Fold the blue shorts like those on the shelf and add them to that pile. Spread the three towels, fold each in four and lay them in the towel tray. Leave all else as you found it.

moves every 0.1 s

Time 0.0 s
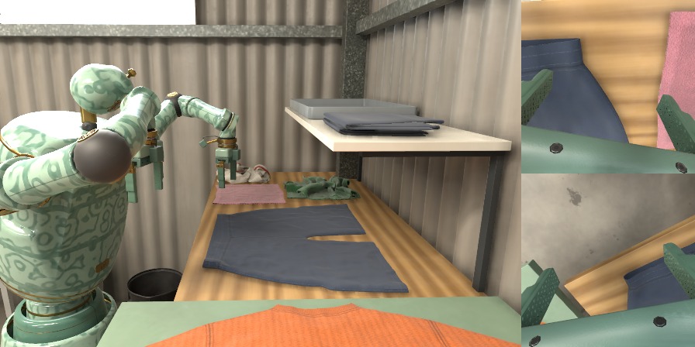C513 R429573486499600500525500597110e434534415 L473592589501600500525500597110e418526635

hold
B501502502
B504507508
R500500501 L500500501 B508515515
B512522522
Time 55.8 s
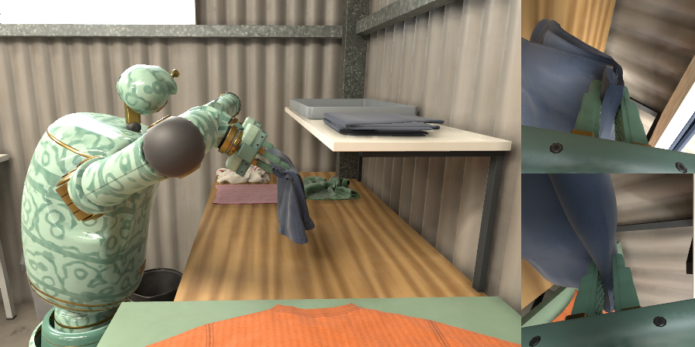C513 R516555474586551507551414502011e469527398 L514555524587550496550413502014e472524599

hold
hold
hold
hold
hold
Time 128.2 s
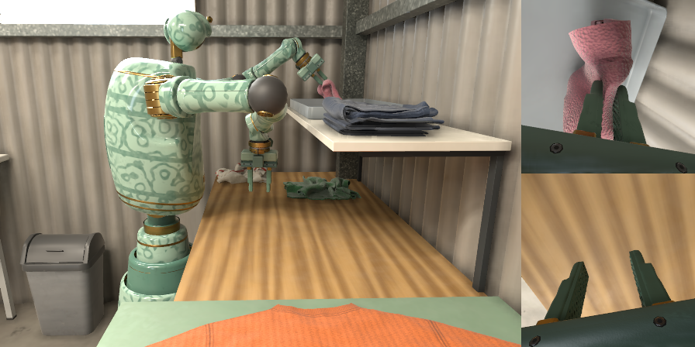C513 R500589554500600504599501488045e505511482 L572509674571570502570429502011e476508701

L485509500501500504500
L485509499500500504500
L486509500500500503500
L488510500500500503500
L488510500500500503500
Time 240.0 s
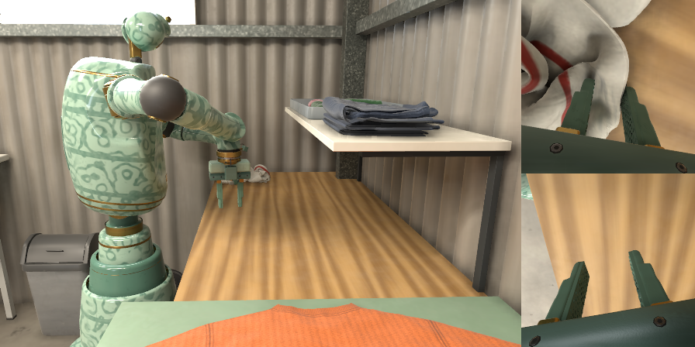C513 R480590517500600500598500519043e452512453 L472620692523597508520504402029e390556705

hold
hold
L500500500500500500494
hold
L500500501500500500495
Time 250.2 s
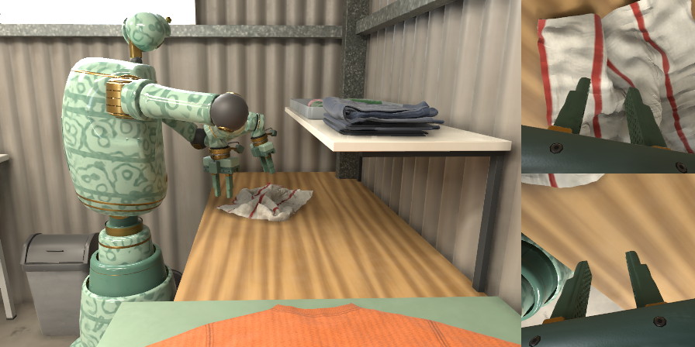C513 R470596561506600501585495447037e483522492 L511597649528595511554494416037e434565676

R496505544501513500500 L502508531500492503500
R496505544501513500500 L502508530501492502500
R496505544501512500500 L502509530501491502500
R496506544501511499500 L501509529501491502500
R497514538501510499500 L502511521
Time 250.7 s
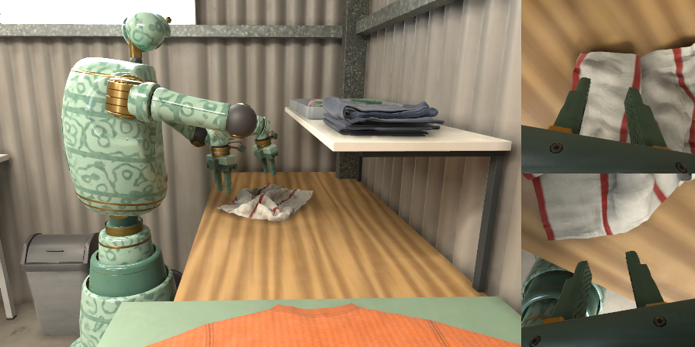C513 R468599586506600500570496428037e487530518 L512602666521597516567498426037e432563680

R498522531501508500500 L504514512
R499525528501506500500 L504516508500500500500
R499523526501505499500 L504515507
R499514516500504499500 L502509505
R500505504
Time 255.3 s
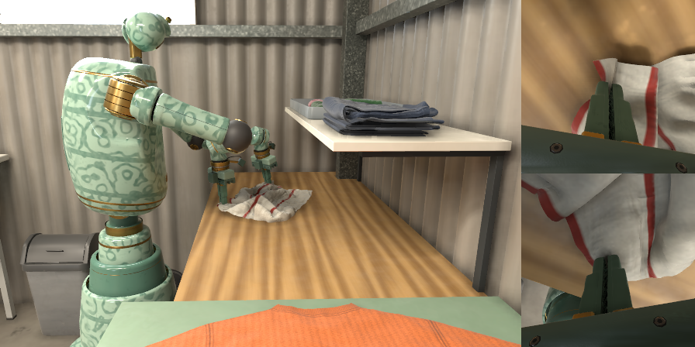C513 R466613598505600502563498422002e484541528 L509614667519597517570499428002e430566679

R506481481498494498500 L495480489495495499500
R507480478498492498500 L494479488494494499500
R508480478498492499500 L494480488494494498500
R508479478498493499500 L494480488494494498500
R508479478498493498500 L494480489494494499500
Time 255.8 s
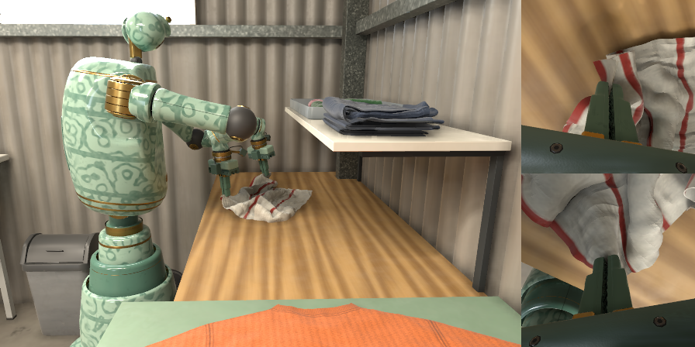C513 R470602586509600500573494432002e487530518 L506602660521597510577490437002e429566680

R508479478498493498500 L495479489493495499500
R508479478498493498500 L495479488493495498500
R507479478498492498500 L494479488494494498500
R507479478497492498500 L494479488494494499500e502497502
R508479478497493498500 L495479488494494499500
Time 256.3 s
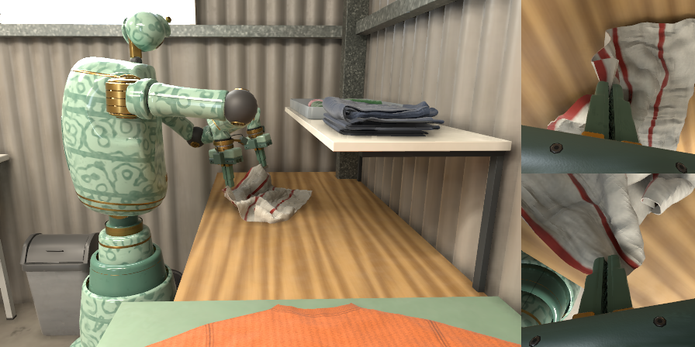C513 R475590574513599498582488444002e487518506 L504590654524597500583480447002e429564682

R509479478498493498500 L495479488494494498500
R509478480498493498500 L495478489495494498500
R510477483497493497500 L495477491496494498500
R510476485497493497500 L496476491497494499500
R511475485497493497500 L496476491497494499500
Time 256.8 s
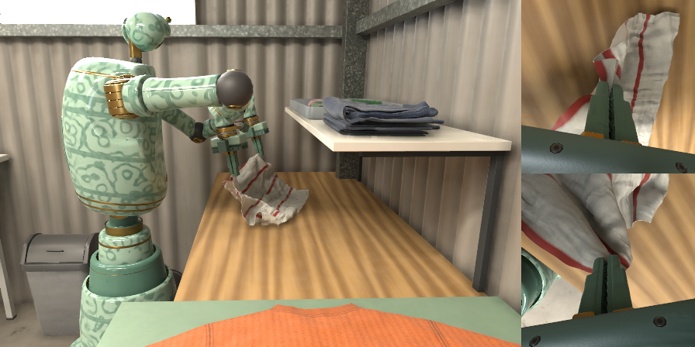C513 R480578563518598496588482456002e484507496 L502578648528596495587472460002e432558685

R511475484497493497500 L496476490497494498500e507488504
R510476484497493497500 L495475490497494498500e507488503
R511476484498493497500 L495475490497494498500
R511475484498493497500 L496476491497494498500
R511475484497493497500 L496476491497494498500
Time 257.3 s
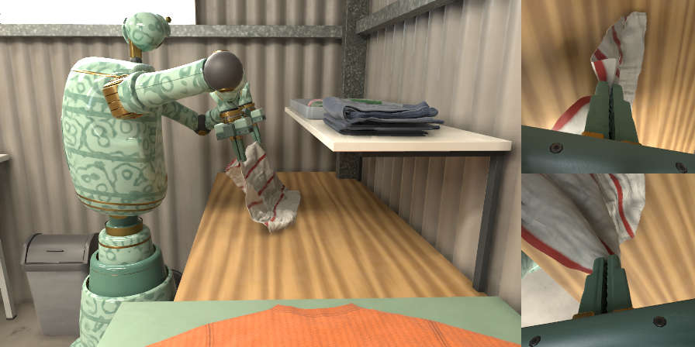C513 R486565555524597495592476468002e479497486 L500566643532594494590467471002e436550688

R511476484497493497500 L496475491497494498500
R511476484497493496500 L496475491498494498500
R510475484497493496500 L496475491498494498500
R510472486498493496500 L498473492498494497500e509480501
R510470488499493495500 L500470492498493496500e510478499
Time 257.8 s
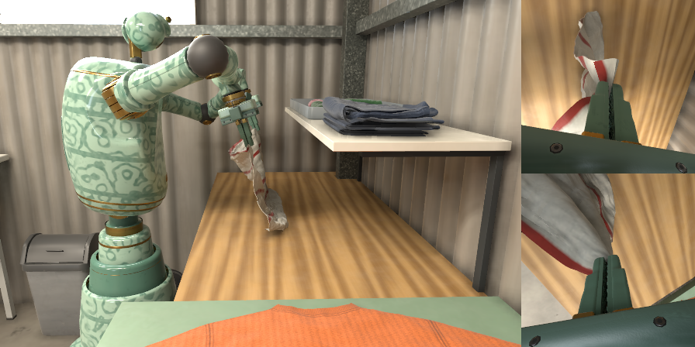C513 R492552547531595494593469482002e471489477 L498552638537593494591462483002e440538691

R509469489499493494500 L501469492499493496500e511474499
R509469489499493494500 L501469493500493495500e510472499
R510469489499494494500 L501469493500494495500e509472499
R510469489499494494500 L501468493499494496500e508471497
R509469489500493494500 L501469493499493496500e507471496
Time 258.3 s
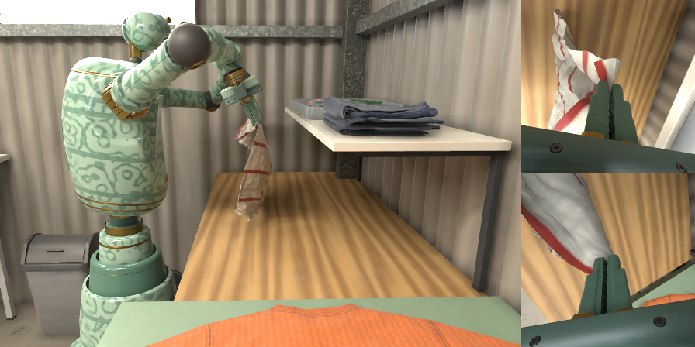C513 R498535541541591498591458495002e462484469 L499535634546589498589454495002e446523690

R508471489500494495500 L501471494499493495500e506473495
R505482493499497497500 L500482496
L500494499500499499500
hold
hold
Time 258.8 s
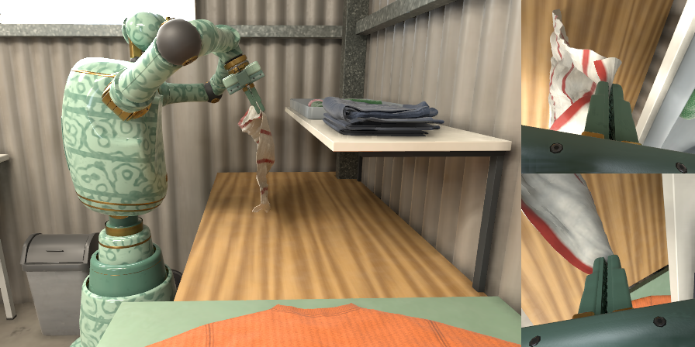C513 R501525537547588501588453502002e458483466 L499525632550587501587450502002e447515689

R499499499
hold
hold
hold
hold
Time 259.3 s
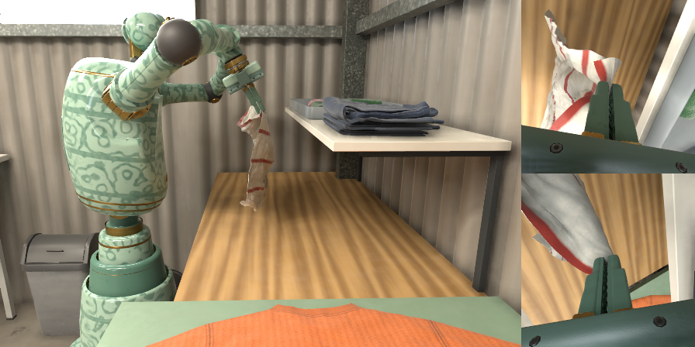C513 R501525537547588501588453502002e458483466 L499525632550587501586450502002e447515689

hold
hold
hold
hold
hold
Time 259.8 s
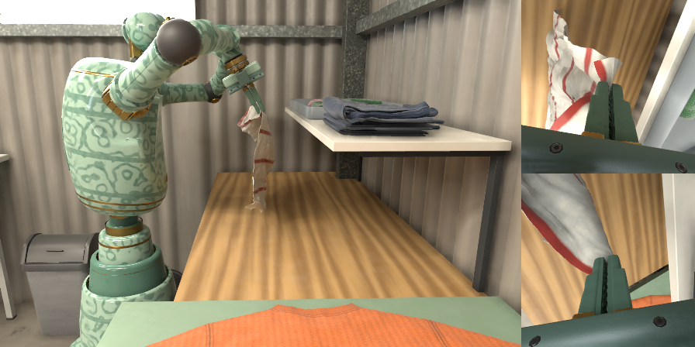C513 R501525537547588501588453501002e458483466 L499525632550587501586450502002e447515689

hold
hold
hold
hold
hold
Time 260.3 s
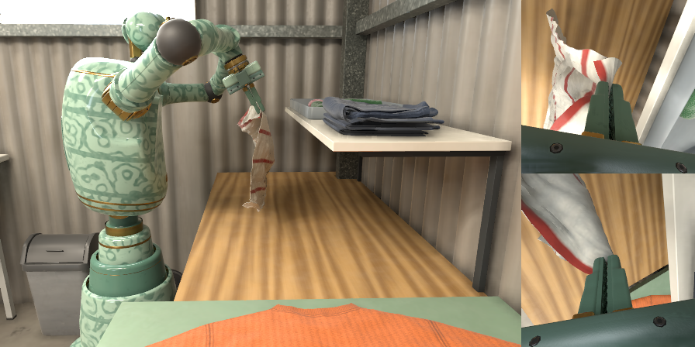C513 R501525537547588501588453501002e458483466 L499525632550587501586450502002e447515689

hold
hold
hold
hold
hold
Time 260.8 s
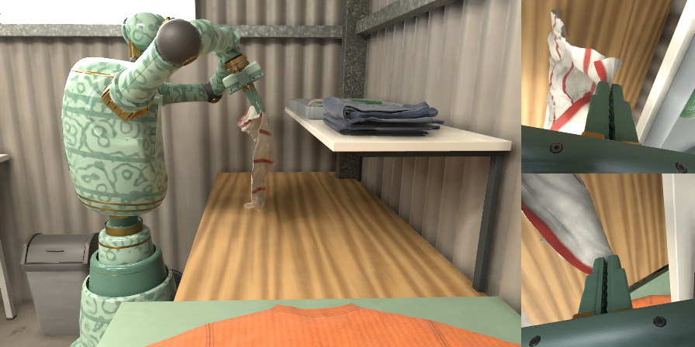C513 R501525537547588501588453501002e458483466 L499525632550587501586450502002e447515689

hold
hold
hold
hold
hold
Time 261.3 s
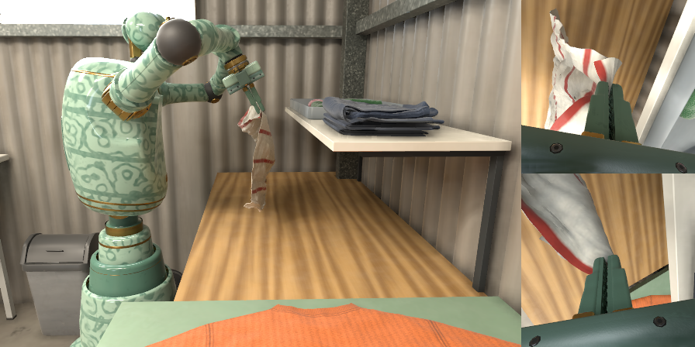C513 R501525537547588501588453501002e458483466 L499525632550587501586450502002e447515689

hold
hold
hold
R505502498500499497500 L505502501500500497500
R511505496500499494500 L511504503500500494500
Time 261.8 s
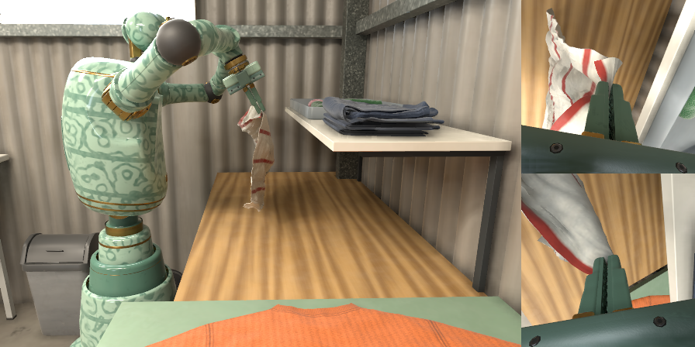C513 R502525537547588501588453502002e458484466 L500525632551586501586449502002e447517689

R513506495500500493500 L513505503500500493500
R513505495500500493500 L513505503500500493500
R513505495500500493500 L513505503500500493500
R512505494500500493500 L513505503500500492500
R512505494500500493500 L513505503500500492500e500526492
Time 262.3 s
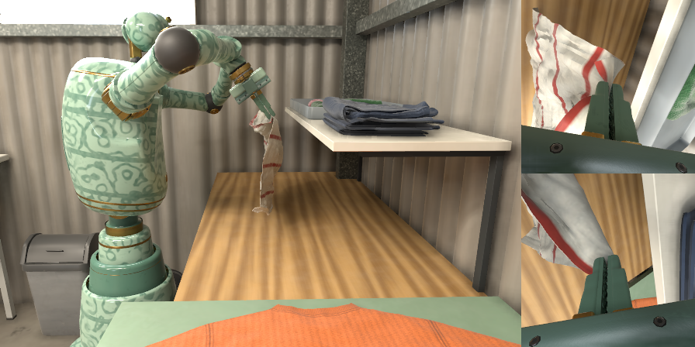C513 R510529534559581501581441502002e458488463 L508529634562578501578438502002e447528686

R512505495500500493500 L512505503500500493500e500525490
R512505495500500493500 L512505503500500493500
R512504495500500493500 L512504503500500492500
R512504495500500492500 L512504503500499492500
R511505495500500493500 L512504503500499493500
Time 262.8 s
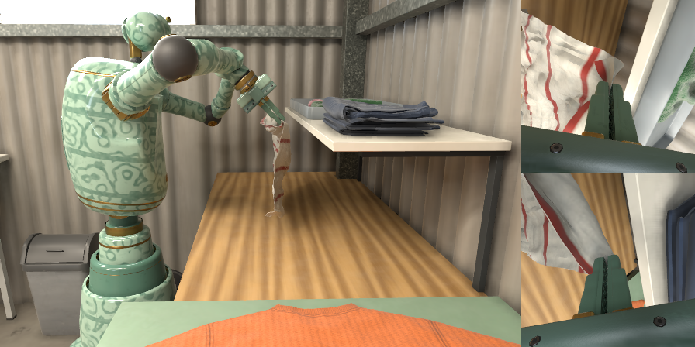C513 R517532531570572502572430502002e457492461 L515532636572569501569428502002e446541682

R507503497 L507503502
hold
R499499500500500499500
L499499500
hold
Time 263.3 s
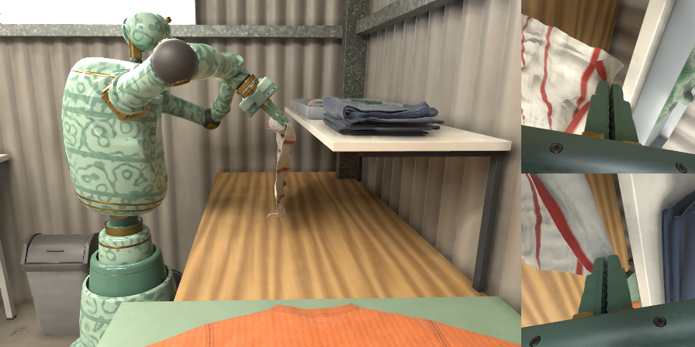C513 R519532531572569502569428502002e457494460 L517533637574567501567426502002e446544681

hold
hold
hold
hold
hold
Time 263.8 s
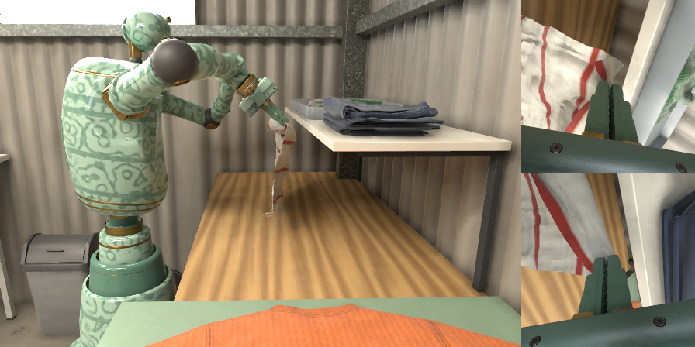C513 R519532531572569502569428502002e457494460 L517533637574567501567426502002e446544681

hold
hold
hold
hold
hold
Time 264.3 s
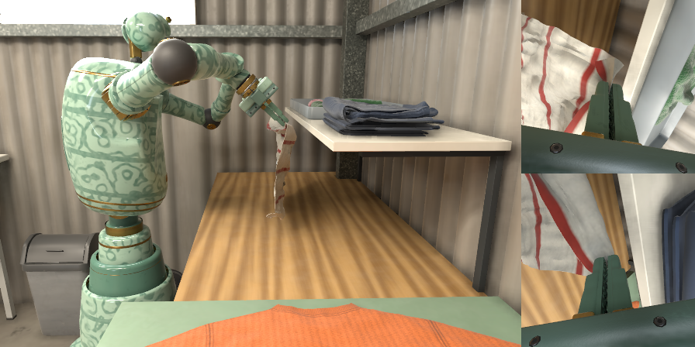C513 R519532531572569502569428502002e457494460 L517533637574567501567426502002e446544681

hold
hold
hold
hold
hold
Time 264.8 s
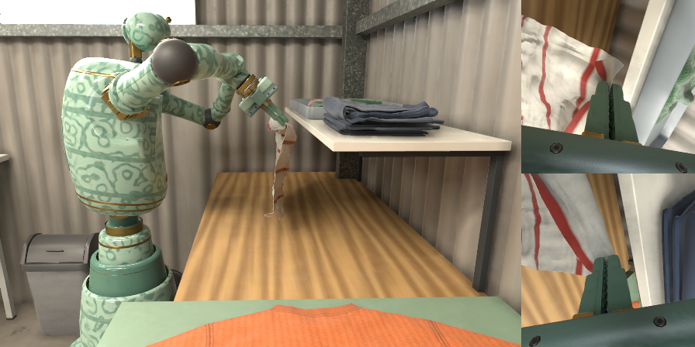C513 R519532531572569502569428502002e457494460 L517533637574567501567426502002e446544681

hold
hold
hold
hold
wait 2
R487501503500500507500 L487501504501500506500
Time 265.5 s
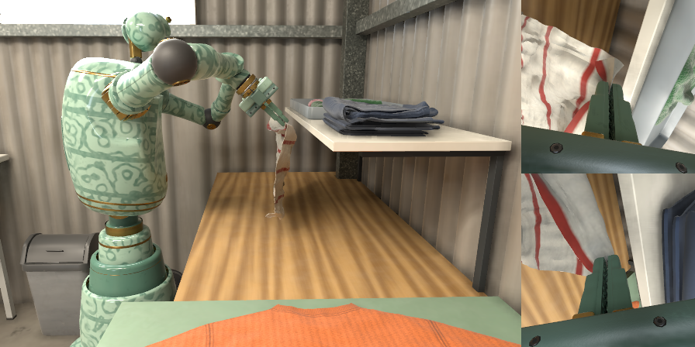C513 R519532531572569502569428502002e457494460 L517533637574567501567426502002e446544681

R474502506500500513500 L474502509500500512500
R469501508500500515500e500487505 L468503511500500515500
R469502509500500515500 L467503511500500516500
R469503508500500515500 L468503511500500517500e490471521
R469503507500500516500 L469503511499500517500
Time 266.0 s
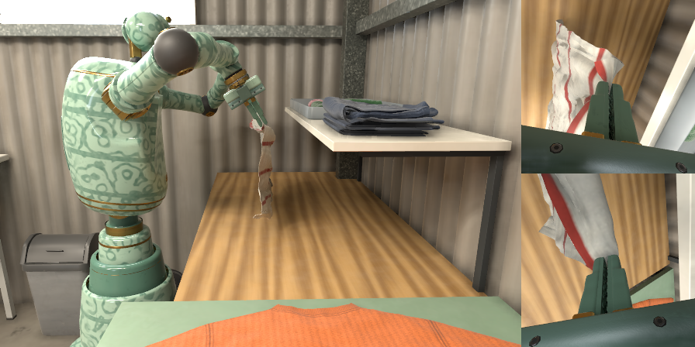C513 R502534535549587501587451502002e457488463 L499534642552585501585448502002e442530692

R470504508500500515500 L469504510500500517500
R470505508500500514500 L468505509500500516500
R470505507500500514500 L468505509499500516500e484473517
R469505507500500514500 L468505510499500516500
R469505508500500514500 L469505510500500516500e485477512
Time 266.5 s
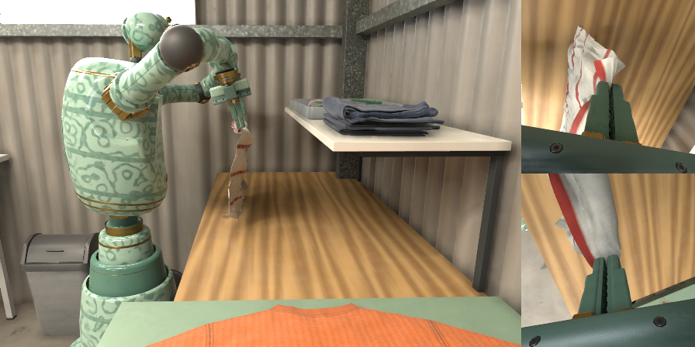C513 R485537539524597501597476502002e460486466 L483537647526597500597474502002e433517702

R470505507500500514500 L470505509500500516500e486477509
R475506507500500511500 L474506508500500513500e486484509
R479508506500500508500 L478507507500500509500e487492508
R481509506500500508500 L480508507500500508500e488495507
R483508506500500507500 L483508507500500507500
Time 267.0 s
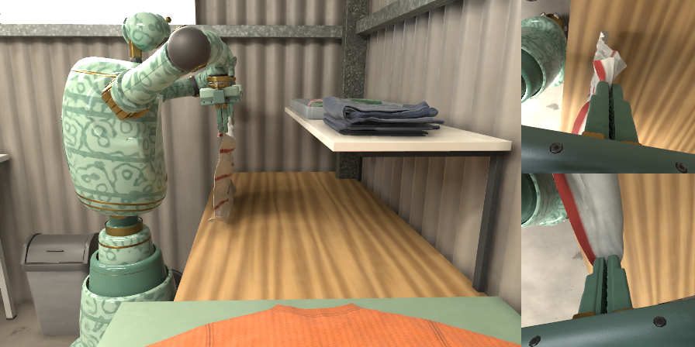C513 R472541542506600500600494502002e463487469 L470541652506600500600494502002e426509706

R490505503500500504500 L490505504500500504500
R496501501 L496501501
hold
hold
hold
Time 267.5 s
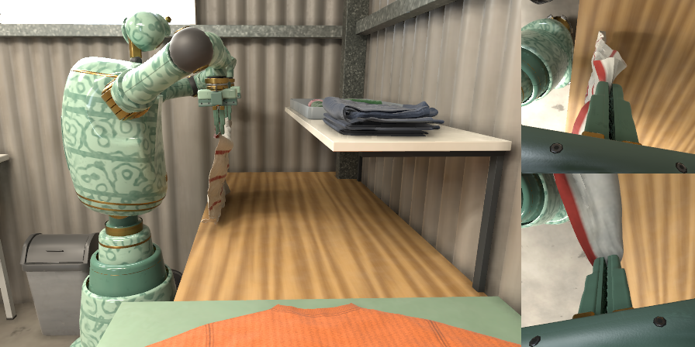C513 R470542543504600500600496502002e464487470 L468542652504600500600496502002e424509707

hold
L500500500
hold
R500501499 L500500500
R504508499500500499500 L503507501
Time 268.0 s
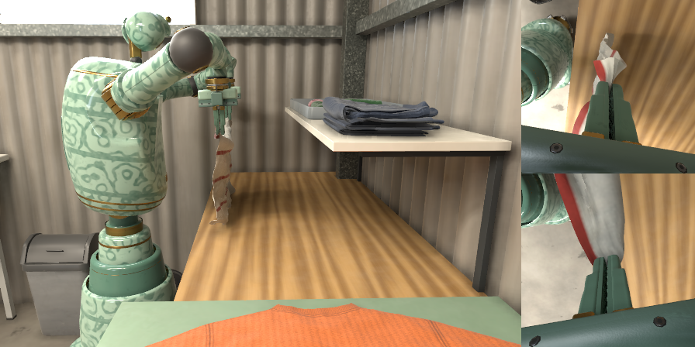C513 R471542543504600500600496502002e464487470 L468542652504600500600496502002e424510707

R508515499500500498500 L508515503500500498500
R513516500500500498500 L513516502500500496500
R516512500500500498500 L516513501500500496500
R517510500500500498500 L517510500500500495500
R517510499500500497500 L518510500500500495500
